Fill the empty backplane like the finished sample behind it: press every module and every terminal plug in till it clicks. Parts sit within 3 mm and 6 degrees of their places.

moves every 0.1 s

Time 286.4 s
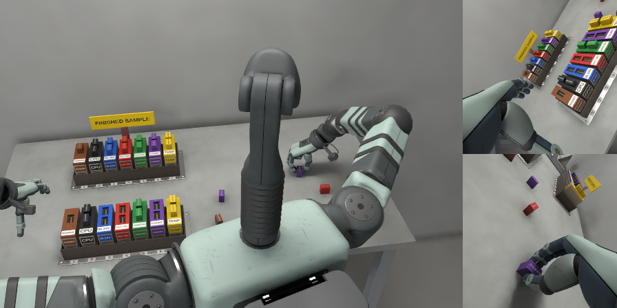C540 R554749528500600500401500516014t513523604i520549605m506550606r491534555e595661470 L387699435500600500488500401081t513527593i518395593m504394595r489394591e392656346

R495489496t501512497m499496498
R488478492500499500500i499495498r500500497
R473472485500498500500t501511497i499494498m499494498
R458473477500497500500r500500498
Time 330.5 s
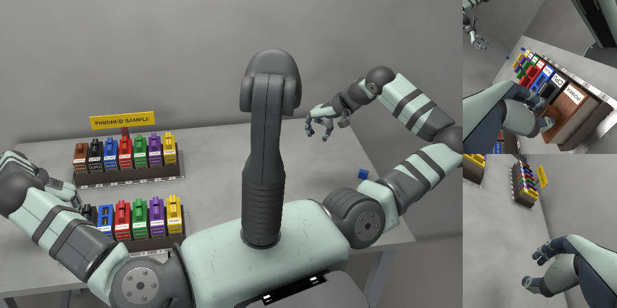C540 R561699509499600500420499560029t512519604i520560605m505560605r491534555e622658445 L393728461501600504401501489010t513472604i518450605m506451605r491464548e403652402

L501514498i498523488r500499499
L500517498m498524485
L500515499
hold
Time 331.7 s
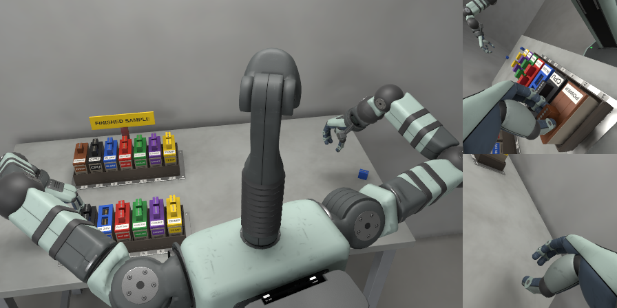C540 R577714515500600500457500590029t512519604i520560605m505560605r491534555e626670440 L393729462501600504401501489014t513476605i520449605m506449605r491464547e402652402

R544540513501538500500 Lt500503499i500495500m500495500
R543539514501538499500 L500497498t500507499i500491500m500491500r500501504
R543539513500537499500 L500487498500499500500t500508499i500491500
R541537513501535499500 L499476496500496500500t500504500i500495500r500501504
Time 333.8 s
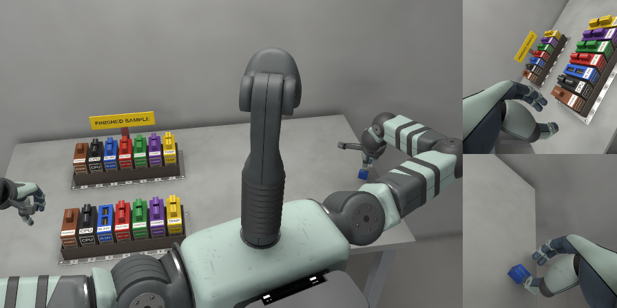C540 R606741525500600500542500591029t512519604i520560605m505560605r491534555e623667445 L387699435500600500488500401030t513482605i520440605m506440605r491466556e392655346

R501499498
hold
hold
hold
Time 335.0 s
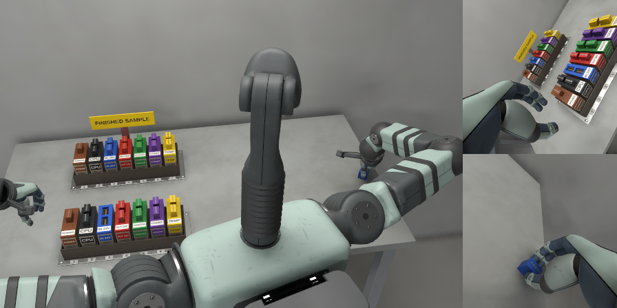C540 R606749524500600500542500591014t513525604i520552605m505551605r491534555e622667447 L386699434500600500488500401030t513482605i520440605m506440605r491466556e392656346

Rt500499500i500496500m500501500
Rt500502499i499500500m500498499
Rt501507498i499499499m500496498r500500499
Rt501512497i499497499m500494498r500500497
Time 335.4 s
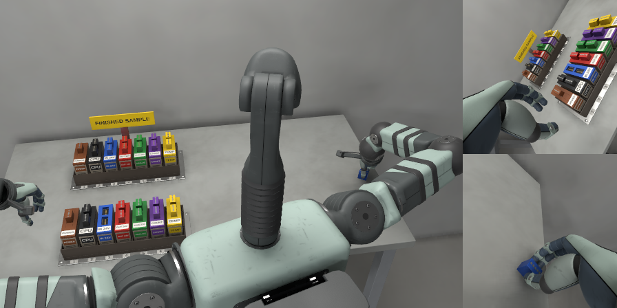C540 R606749524500600500542500591013t513525604i520551605m505550605r491534555e622667447 L386699434500600500488500401030t513482605i520440605m506440605r491466556e392656346

R501499500t501512497i499496499
Ri499495499
Rm499494497r500500498
R500500499r500500498
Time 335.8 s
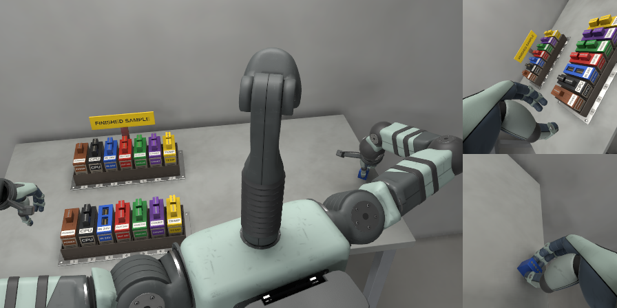C540 R606749525500600500542500591012t513526604i519551605m505550606r491534552e621666447 L386699434500600500488500401030t513482605i520440605m506440605r491466556e392655346

Ri500495498r500500498
hold
R501492499t500511497r500501498
R501478499
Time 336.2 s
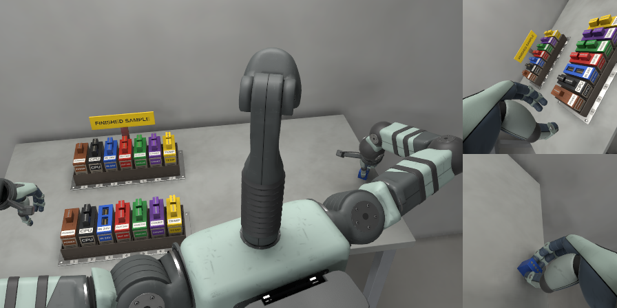C540 R606748525500600500542500591011t513526604i520551605m505550605r491534550e622666447 L386699434500600500488500401030t513482605i520440605m506440605r491466556e392655346

R500474499
R500484498r500501498
hold
hold
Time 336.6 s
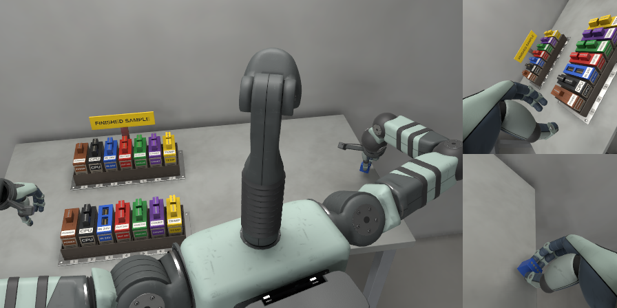C540 R606741524500600500542500591011t513526604i520551605m505550605r491535547e623667445 L386699434500600500488500401030t513482605i520440605m506440605r491466556e392656346

hold
B499504497
B498515486
B496530472
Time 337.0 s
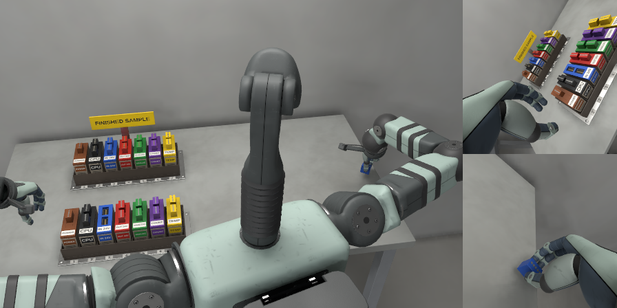C540 R607742523500600500543500590011t513526604i520551605m505550605r491536547e622667442 L386699436500600499487499401030t513482605i520440605m506440605r491466556e390656346

B494544459
B493553451
B493557447
B494555449
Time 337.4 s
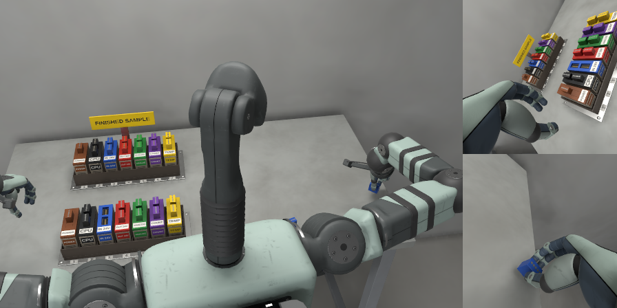C540 R607741498500600500555500584011t513526604i520551605m505550605r491536547e613667417 L377699442500600500473500404030t513482605i520440605m506440605r491466556e370656353

B494547456
B496534467
B498519481
hold
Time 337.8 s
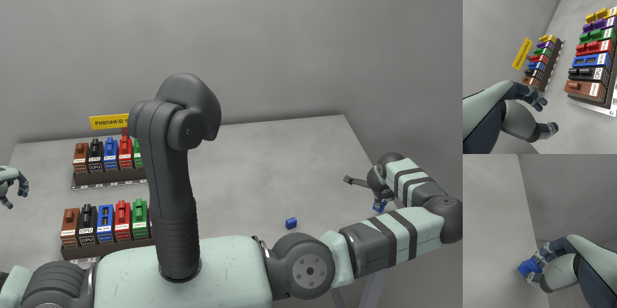C540 R606741481500600500563500578011t513526604i520551605m505550605r491536547e604667400 L371700448501600500464500407030t513482605i520440605m506440605r491466556e356655361

hold
R502501499
hold
hold
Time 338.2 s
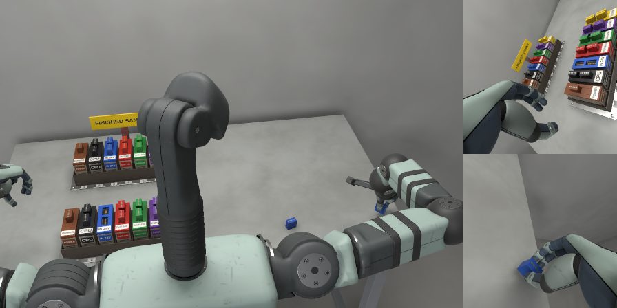C540 R608742482500600500563500578011t513526604i520551605m505550605r491536547e604667400 L373699449500600500464500407030t513482605i520440605m506440605r491466556e356655361

hold
hold
hold
hold
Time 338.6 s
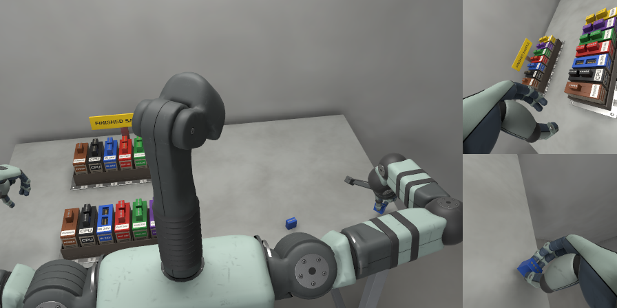C540 R607741482500600500563500578011t513526604i520551605m505550605r491536547e604667400 L372699448500600500464500407030t513482605i520440605m506440605r491466556e356656361

R494488498500498500500
R484476498500495500500
R466471497500488500500
R450475495500482500500
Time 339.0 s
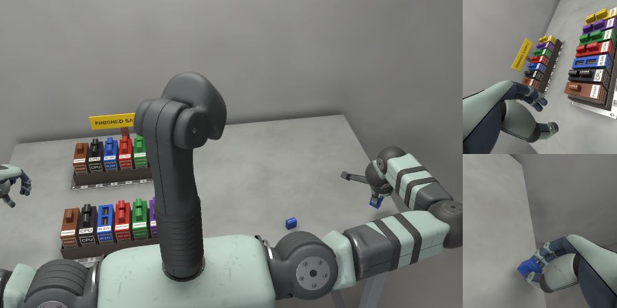C540 R600734481500600500556500583011t513526604i520551605m505550605r491536547e605668398 L372699449500600500464500407030t513482605i520440605m506440605r491466556e356655361

R440482495500478500500
R437489495500477500500
R436492495500477500500
R435493495499477501500
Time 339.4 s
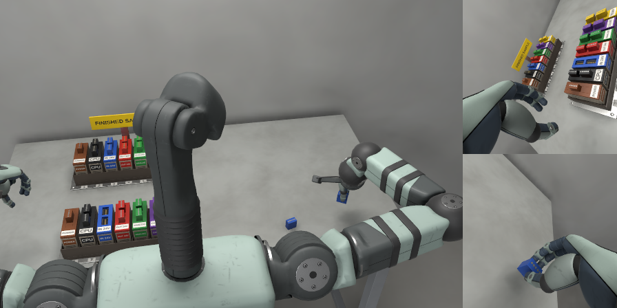C540 R574728479501600501527499596011t513526604i520551605m505550605r491536547e603663401 L372699449500600500464500407030t513482605i520440605m506440605r491466556e356655361

R435493495499477501500
R436493495500477501500
R436493495500477501500
R436492495500477500500
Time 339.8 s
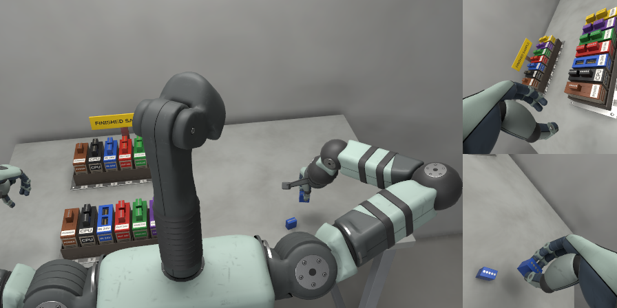C540 R548726477500600500494500600011t513526604i520551605m505550605r491536547e597651411 L372699449500600500464500407030t513482605i520440605m506440605r491466556e356655361

R436492495500477500500e474479530
R436493495500477501500
R436493495500477501500
R436493495500477501500
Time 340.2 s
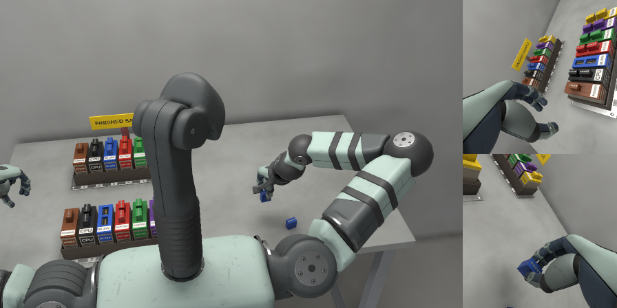C540 R521723475500600500461500592011t513526604i520551605m505550605r491536547e584643423 L372699449500600500464500407030t513482605i520440605m506440605r491466556e356656361

R436493495500477501500
R436493495500477501500
R437493494500477500500e459493525
R437493494501477500500e458497523
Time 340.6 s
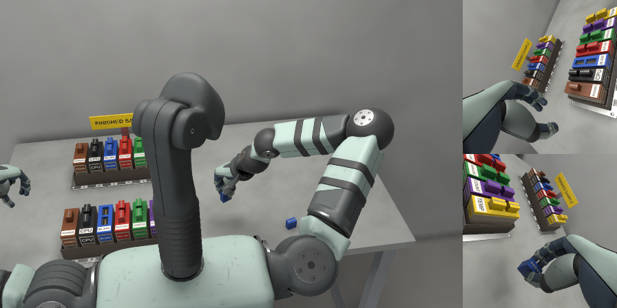C540 R494720473501600499433501574011t513526604i520551605m505550605r491536547e567637434 L372699449500600500464500407030t513482605i520440605m506440605r491466556e356656361

R437493495501477501500
R437493495500477501500t500511497m500495499r500501500
R437492495500477501500
R437493494500477500500
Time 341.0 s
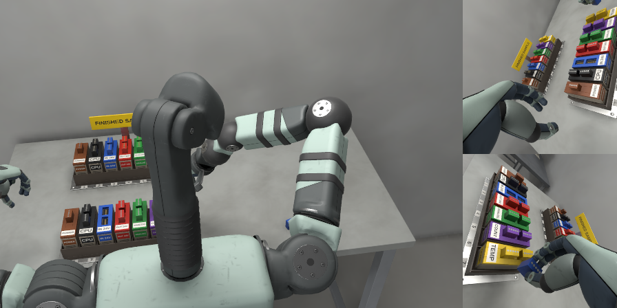C540 R467717471500600500412500548011t512526604i520551605m505550606r491536547e548636442 L372699449500600500464500407030t513482605i520440605m506440605r491466556e356656361

R438493494500477500500
R438493494500477501500e448510507
R438494494500477501500m500494497e445514504
R438496495500477501500e441517500
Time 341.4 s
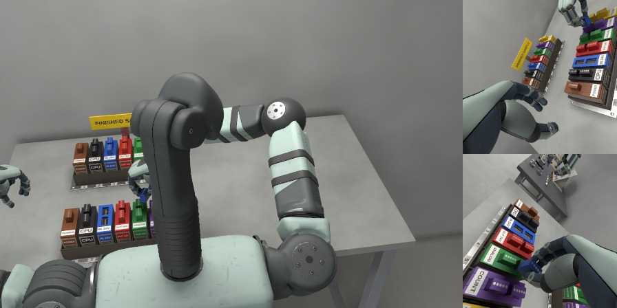C540 R440715469500600499401501516011t512526604i520551605m505550606r491536547e525639444 L372699448500600500464500407030t513482605i520440605m506440605r491466556e356656361

R439502495501478500500e437522495
R443510495501480501500
R459518496500486501500
R478521498500492501500
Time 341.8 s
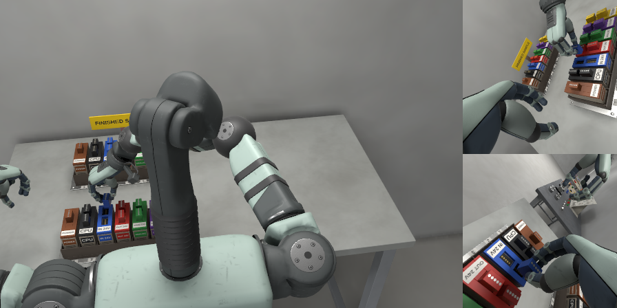C540 R417719467501600499401501488011t512526604i520551605m505550606r491536547e502650441 L371699448500600500464500407030t513482605i520440605m506440605r491466556e356656361

R494514499501497501500
R501505500
hold
R501499499500500500500
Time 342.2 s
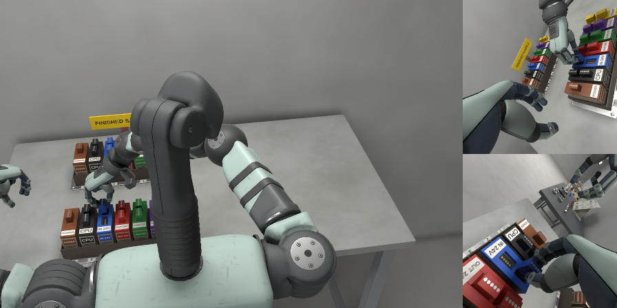C540 R415723467500600500401500485011t512526604i520551605m505550606r491536547e499653441 L372699449500600500464500407030t513482605i520440605m506440605r491466556e356655361

hold
hold
hold
hold
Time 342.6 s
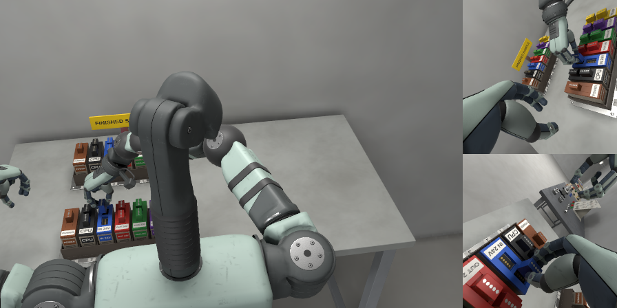C540 R414723467500600500401500485011t512526604i520551605m505550606r491536547e498653440 L372699448500600500464500407030t513482605i520440605m506440605r491466556e356655361

R503498499
R504498499
hold
hold
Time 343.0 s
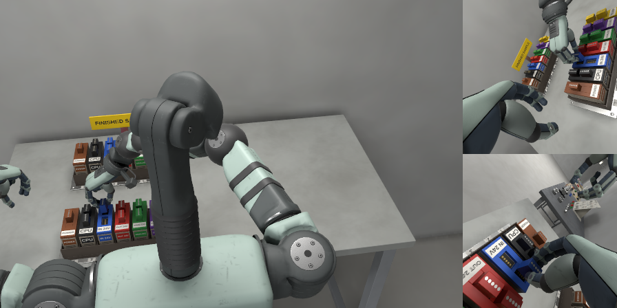C540 R415723467500600500401500485011t512526604i520551605m505550606r491536547e499653441 L372699448500600500464500407030t513482605i520440605m506440605r491466556e356655361

hold
R501502501502498502500t502511497
R501505503503497504500
R501506502502498504500
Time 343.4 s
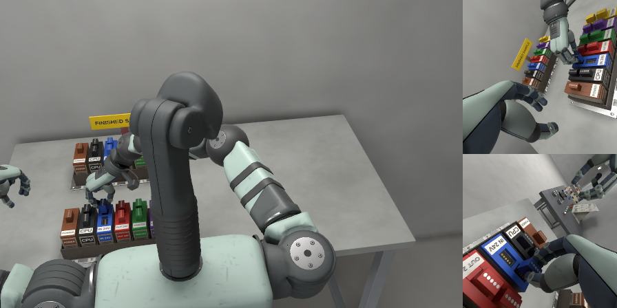C540 R415724468497600502402497482011t513526604i520551605m505550606r491536547e500654441 L372699448500600500464500407030t513482605i520440605m506440605r491466556e356655361

R502505501
R501504499
R501504499
R501504498
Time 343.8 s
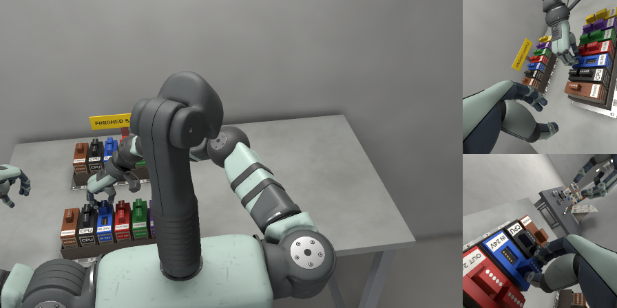C540 R415726469496600502402496482011t513526604i520551605m505550606r491536547e500655442 L372699448500600500464500407030t513482605i520440605m506440605r491466556e356655361

R502505499
hold
hold
R501503498
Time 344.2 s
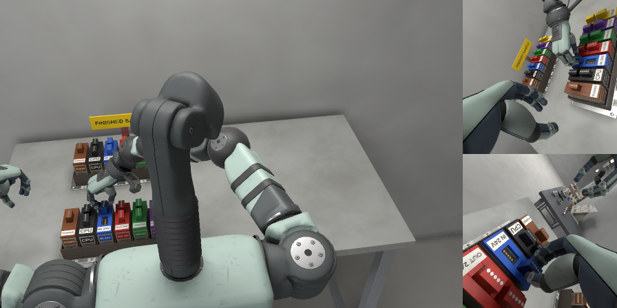C540 R415727469495600503402496482011t513526604i520550605m505550605r491536547e500656442 L372699448500600500464500407030t513482605i520440605m506440605r491466556e356655361

hold
Rt502516495i499494498m499492496
R501504498502499500500t504530486i497487495m499485492r500499501
R501505498503499500500t507543472i496479490m498478486
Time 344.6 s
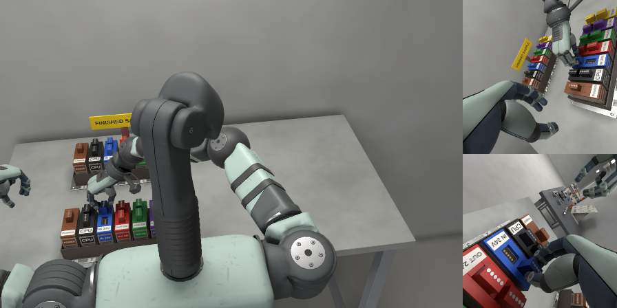C540 R415727469495600504402496481010t513527604i519550604m506549605r491536547e500656442 L372699448500600500464500407030t513482605i520440605m506440605r491466556e356655361

R502508498t507544469i496478489m498477485
R501511498
R501515498t507543470i496478489m497476485r500501499
R501518498500500499500
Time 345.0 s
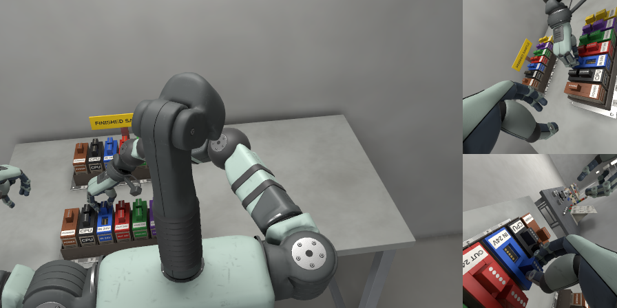C540 R415728469494600506402495482009t512528603i520550604m506549605r491536547e500656442 L372699448500600500464500407030t513482605i520440605m506440605r491466556e356655361

R501518498m498476485
hold
R501514499
hold
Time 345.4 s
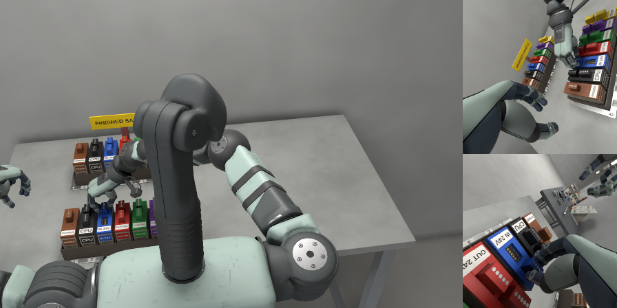C540 R415729468494600506402496481009t512528603i519550604m505549605r491536547e500657442 L372699448500600500464500407030t513482605i520440605m506440605r491466556e356655361

R501513499t505536480i498482492m499482490
R501507499t501513496i499494498m500493497
R501502500t501500500i501500500m501500500
R501501501t501500500i503501500m501501500
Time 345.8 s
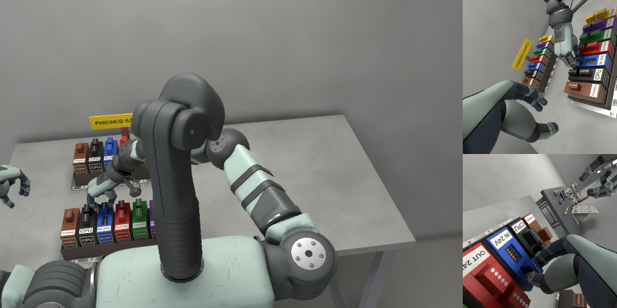C540 R415729469495600506402497481012t512525604i518550605m506550605r491536547e500656442 L371700448500600500464500407030t513482605i520440605m506440605r491466556e356655361

R502500500t500500499i501501500m500501500
Rt500501499i501501500m499501500
R502498498t500499499i501503500m499503500
Rt500495500i501508500m500508500r500499502
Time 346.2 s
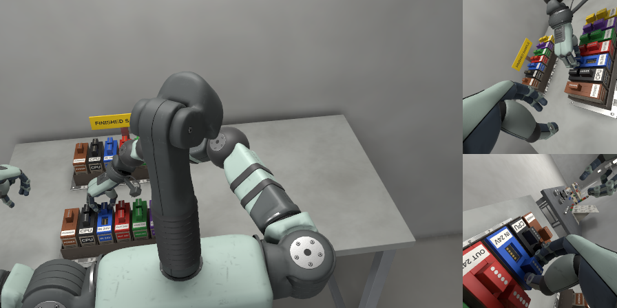C540 R415729469496600506402497481016t513524603i519553605m505553605r491536547e500656442 L372699448500600500464500407030t513482605i520440605m506440605r491466556e356655361

R502496498t500492501i501510501m500509500r500498505
R504486499t500495501i501507501r500498505
R509475499500502500500i500502500r500499505
R523472500500507500500i500499500r500499504
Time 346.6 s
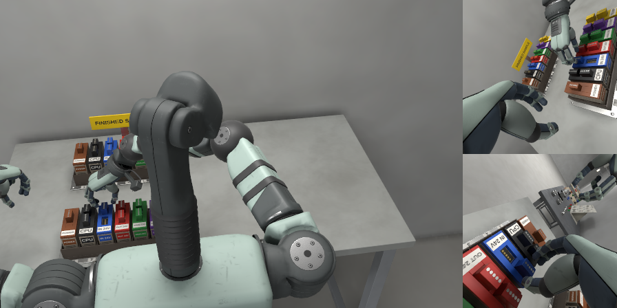C540 R417722469496600506401497484030t512518604i520561605m505561605r491534553e502652442 L372699449500600500464500407030t513482605i520440605m506440605r491466556e356655361

R539477500499511500500
R553488501499515500500r500500502e550479508
R560499501499517499500m500499500e554486507
R563506501499518499500
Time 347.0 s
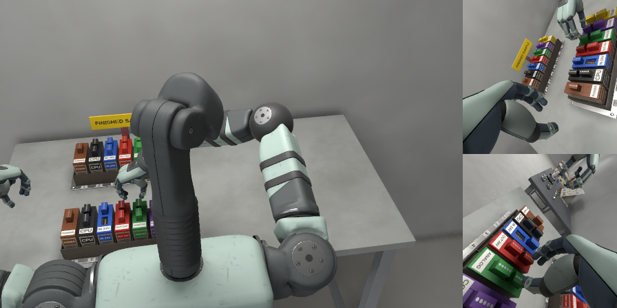C540 R439718469497600506400497506029t512518604i520560605m505560605r491534555e522642445 L372699449500600500464500407030t513482605i520440605m506440605r491466556e356656361

R563507501499518499500
R563507501499518499500
R563507500499518500500
R563507501499519500500e551501491
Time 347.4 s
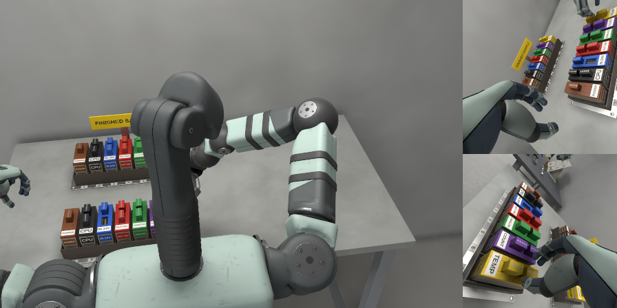C540 R465722470499600505405497532029t512518604i520560605m505560605r491534555e545639443 L372699448500600500464500407030t513482605i520440605m506440605r491466556e356656361

R563507501498519500500e550504488
R563507501498518500500e548504484
R563507501499518499500e547506481
R563506501499518499500e546507477
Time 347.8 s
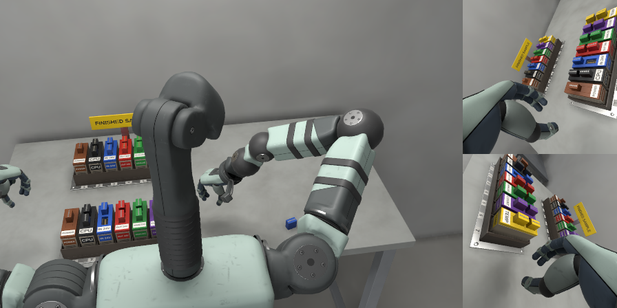C540 R491724471500600503417498556029t512518604i520560605m505560605r491534555e566641437 L372699449500600500464500407030t513482605i520440605m506440605r491466556e356656361

R564506501499518500500
R564506501499518500500
R563507501499519500500
R563509501499519500500
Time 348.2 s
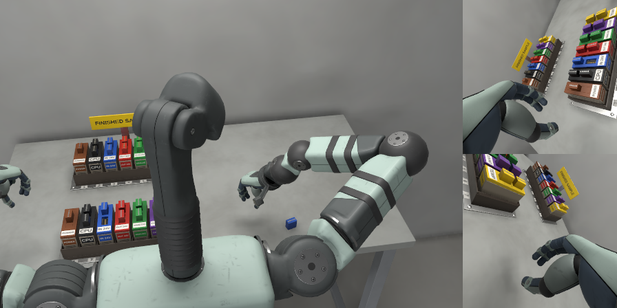C540 R517727472500600502435499576029t512518604i520560605m505560605r491534555e585645424 L372699448500600500464500407030t513482605i520440605m506440605r491466556e356656361

R562512501499518500500
R560517501499517500500e531531467
R555523501499516500500
R540528500499511499500
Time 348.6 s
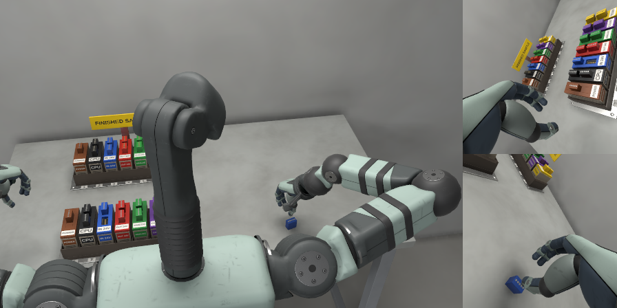C540 R540736473499600500455500589029t512518604i520560605m505560605r491534555e599658410 L372699448500600500464500407030t513482605i520440605m506440605r491466556e356655361

R522527500500506499500
R508517500
R502506499500501500500
hold
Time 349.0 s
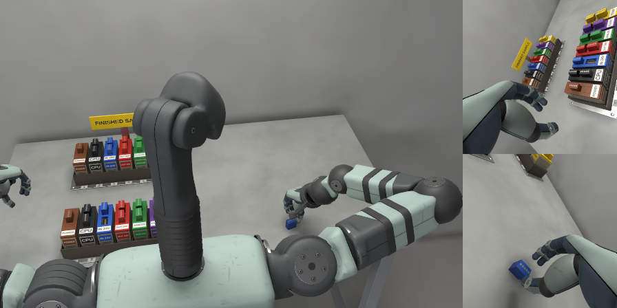C540 R544742473500600500458500591029t512518604i520560605m505560605r491534555e600661408 L372699449500600500464500407030t513482605i520440605m506440605r491466556e356655361

hold
hold
hold
R499499500
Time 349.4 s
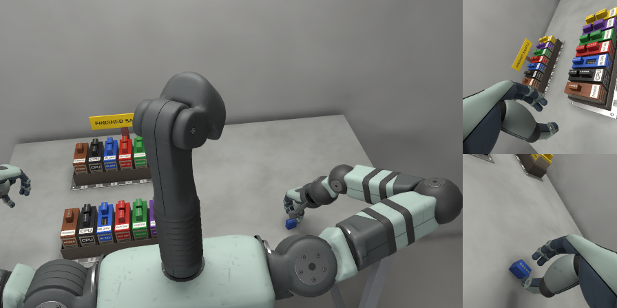C540 R544742473500600500458500591029t512518604i520560605m505560605r491534555e600661408 L372699448500600500464500407030t513482605i520440605m506440605r491466556e356655361

R498499499
R498500499
hold
hold
hold
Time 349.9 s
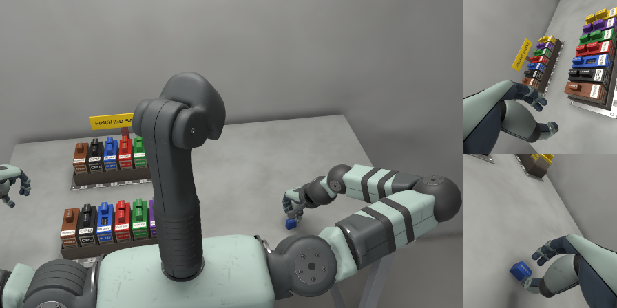C540 R543742473500600500458500591029t512518604i520560605m505560605r491534555e600661409 L372699449500600500464500407030t513482605i520440605m506440605r491466556e356655361

R500507499t500503500i500497500m500497500
R500514500501501500500t500505500i500495500m500495500
R500516500i500495500
R500513499t500504500i500495500m500495500
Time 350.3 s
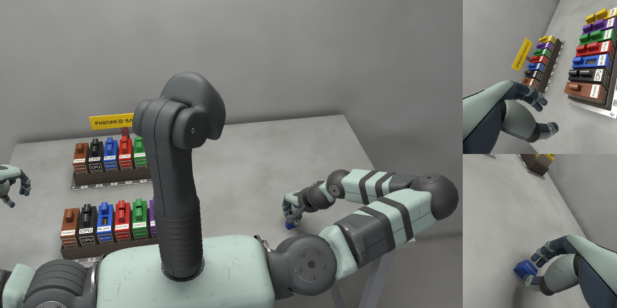C540 R543746473500600500459500591021t513522604i520556605m505556605r491534555e599661411 L372699449500600500464500407030t513482605i520440605m506440605r491466556e356655361

R500507499t500504500i500495500m500495500
Rt500504500i500495500m500495500
Rt500504500i500495500m500495500
Rt500500499i500498500m500499500
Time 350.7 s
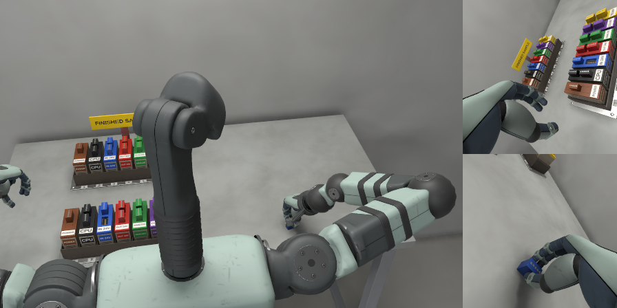C540 R543748473500600500459500591013t513525605i520551606m505551606r491534555e599662412 L372699448500600500464500407030t513482605i520440605m506440605r491466556e356655361

Rt500505499i500498499m500499499
Rt501510497i499497498m500497498r500500498
R500497499t501512497i499495498m500495498
R497487499500499500500m500495498r500500497
